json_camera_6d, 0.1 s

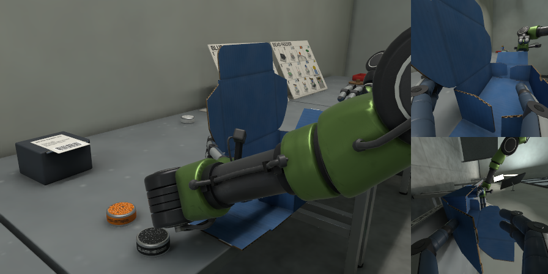R 342 -52 828, -71 32 -62, -9 -92 -38, 71, tips 0 -46 146, 12 43 147, -12 43 147. L 81 33 671, 26 -30 92, 96 21 -20, 126, tips 0 75 145, 12 -74 146, -12 -74 146. Base. Camera 317, 1 -95 -30
{"right": {"position": [0.342, -0.052, 0.828], "rotation": [0.697, 0.217, -0.684, -0.087, -0.921, -0.381], "gripper": 0.071, "thumb": [0.000, -0.046, 0.146], "index": [0.012, 0.043, 0.147], "middle": [-0.012, 0.043, 0.147]}, "left": {"position": [0.081, 0.033, 0.671], "rotation": [0.136, -0.930, -0.340, 0.956, 0.214, -0.201], "gripper": 0.126, "thumb": [0.000, 0.075, 0.145], "index": [0.012, -0.074, 0.146], "middle": [-0.012, -0.074, 0.146]}, "base": [0.000, 0.000, 0.000]}

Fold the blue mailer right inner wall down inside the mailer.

{"right": {"position": [0.310, -0.069, 0.802], "rotation": [0.724, 0.211, -0.657, 0.036, -0.962, -0.270], "gripper": 0.070, "thumb": [0.000, -0.043, 0.146], "index": [0.012, 0.042, 0.147], "middle": [-0.012, 0.044, 0.147]}, "left": {"position": [0.084, 0.040, 0.671], "rotation": [0.172, -0.913, -0.370, 0.951, 0.251, -0.180], "gripper": 0.126, "thumb": [0.000, 0.077, 0.144], "index": [0.012, -0.073, 0.147], "middle": [-0.012, -0.073, 0.147]}, "base": [0.000, 0.000, 0.000]}
